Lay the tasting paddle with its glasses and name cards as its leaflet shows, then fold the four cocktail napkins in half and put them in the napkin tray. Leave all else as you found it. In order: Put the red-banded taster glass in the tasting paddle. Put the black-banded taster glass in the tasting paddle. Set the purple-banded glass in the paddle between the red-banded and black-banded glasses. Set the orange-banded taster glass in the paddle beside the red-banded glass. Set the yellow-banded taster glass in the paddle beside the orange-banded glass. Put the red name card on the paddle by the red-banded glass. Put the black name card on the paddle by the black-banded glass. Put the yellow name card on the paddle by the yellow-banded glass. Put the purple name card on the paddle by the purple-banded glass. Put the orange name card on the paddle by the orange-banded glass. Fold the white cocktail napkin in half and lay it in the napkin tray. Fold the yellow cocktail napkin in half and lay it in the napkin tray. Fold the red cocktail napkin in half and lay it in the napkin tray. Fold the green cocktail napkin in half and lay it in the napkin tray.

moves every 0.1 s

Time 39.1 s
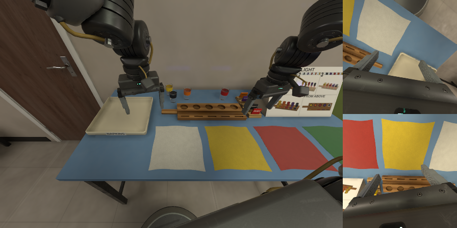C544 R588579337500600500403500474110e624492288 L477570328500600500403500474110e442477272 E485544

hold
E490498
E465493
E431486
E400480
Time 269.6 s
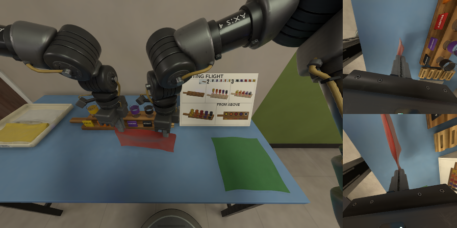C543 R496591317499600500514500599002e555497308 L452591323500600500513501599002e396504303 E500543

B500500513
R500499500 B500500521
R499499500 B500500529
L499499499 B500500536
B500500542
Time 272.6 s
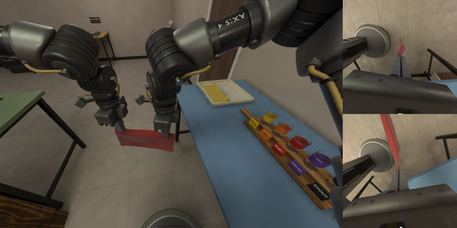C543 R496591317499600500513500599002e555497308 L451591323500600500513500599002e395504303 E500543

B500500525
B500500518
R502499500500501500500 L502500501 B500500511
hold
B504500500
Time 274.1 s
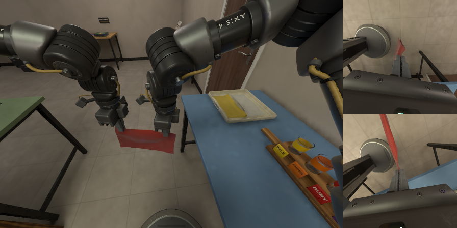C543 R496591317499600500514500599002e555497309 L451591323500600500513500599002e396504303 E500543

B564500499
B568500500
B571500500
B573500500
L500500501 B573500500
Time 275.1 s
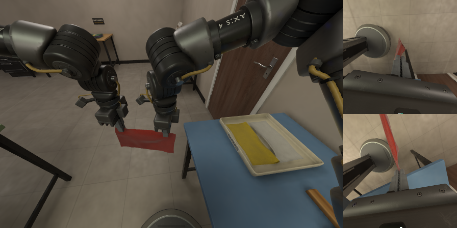C543 R496591317499600500514500599002e555497304 L451591323500600499513501599002e396504299 E500543

B569500500
B566500500
B562500500
B559500499
B555500499
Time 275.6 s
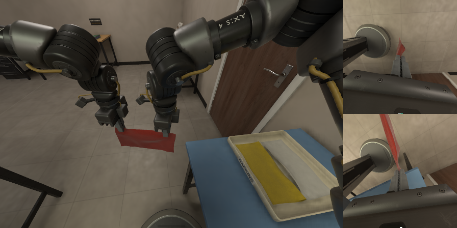C543 R496591317499600500514500599002e555497305 L451591323500600499513501599002e396504300 E500543

B550500500
B545500500
B540500500
B534500500
B528500500
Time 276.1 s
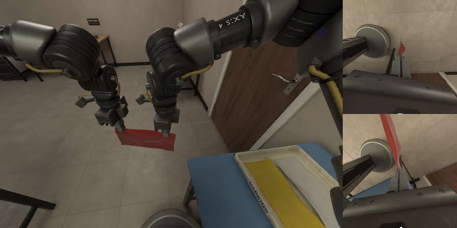C543 R496591317499600500514500599002e555497306 L451591323500600499513501599002e396504301 E500543

B521500500
B515500500
B508500500
B503500498
B500500494
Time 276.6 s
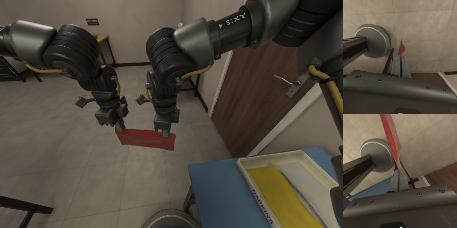C543 R496591317499600500514500599002e555497308 L452591323500600499513501599002e396504303 E500543

B499500486
B500500477
R502500500 L502500501 B500500469
L502500501 B500500462
B500500455
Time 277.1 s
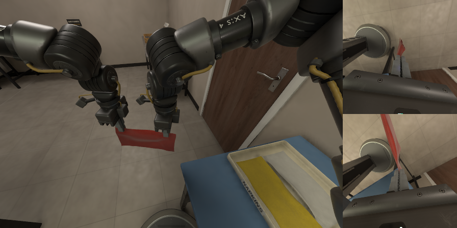C543 R496591317499600500514500599002e553497309 L452591323500600499513501599002e394504301 E500543

B500500448
B500500441
R501500500 L501500500 B500500436
B500500430
R502500500 L502500500500501500500 B500500427
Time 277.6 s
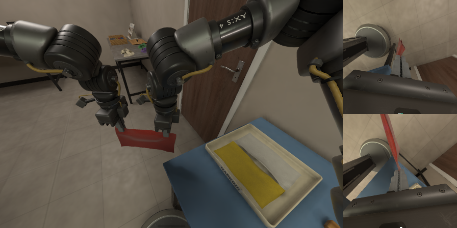C543 R496591317499600500514500599002e552497310 L452591323500600499513501599002e394504300 E500543

B500500423
B500500421
B500500417
B500500415
B500500416
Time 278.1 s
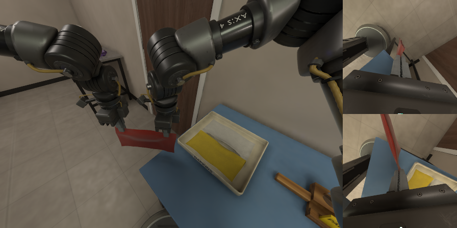C543 R496591317499600500514500599002e552497310 L452591323500600499514501599002e393504300 E500543

B500500415
B500500415
B500500417
B500500421
B500500424
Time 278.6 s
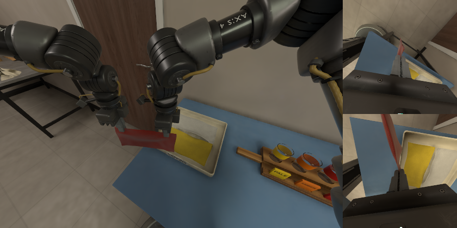C543 R496591317499600500514500599002e552497310 L452591323500600499514501599002e393504300 E500543

B500500428
B500500432
B500500439
B500500444
B500500450
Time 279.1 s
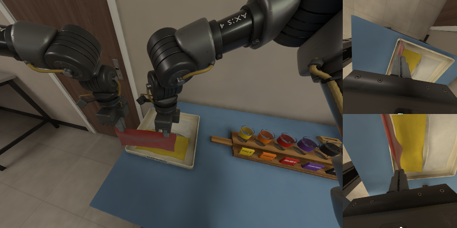C543 R496591317499600500514500599002e555497308 L452591323500600499514501599002e396504303 E500543

B500500457
R499500500 L499500500 B500500465
B500500472
B500500479
L499499499 B500500488
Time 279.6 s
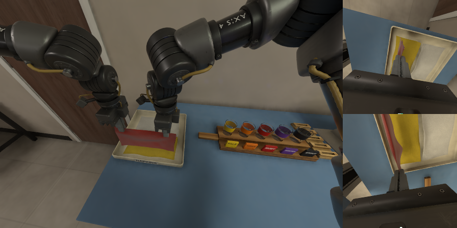C543 R496591317499600500514500599002e554497309 L452591323500600499514501599002e395504303 E500543

R499499500 L499499499
hold
hold
L499500500500499500500
L500500500
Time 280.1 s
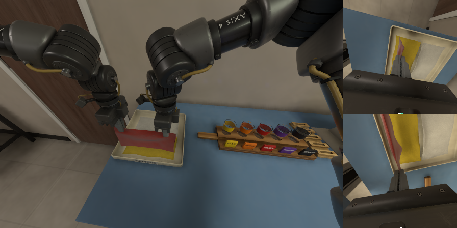C543 R496591317499600500514500599002e555497308 L452591323500600500513500599002e396504303 E500543

L500500500500500500500
hold
hold
hold
hold
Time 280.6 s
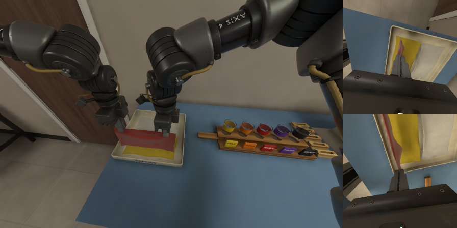C543 R496591317499600500514500599002e555497308 L451591323500600500513500599002e395504303 E500543

R501499508501500500500 L502499508501500500500
R503499518502500500500 L503499518502500500500
R504499528503500499500 L504498528503500500500
R505499534504500499500 L505498534505500500500
R505498537505499499500 L505498537505500499500
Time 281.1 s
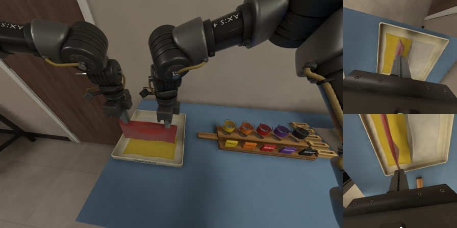C543 R498590329500600504514496599002e554498309 L453590335500600504513496599002e399505305 E500543

R505497538505499499500 L506498537505500499500
R505498538505500499500 L506498537506500499500e514500507
R506499538505500499500 L506499538506500500500
R506501537506500500500 L506501538506500500500
R505503537506500500500 L506503537505500499500
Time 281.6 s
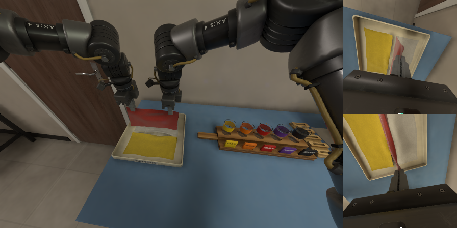C543 R500590347502599512513488598002e552500310 L456590353501599512513488598002e406506310 E500543

R505506537505500499500 L505505537505500499500
R504507537505500499500 L504506538506500499500
R504507537505500499500 L505507538506500499500
R505506537506500500500 L506507536505500499500
R505506533505500500500 L505506533505500500500e517507508
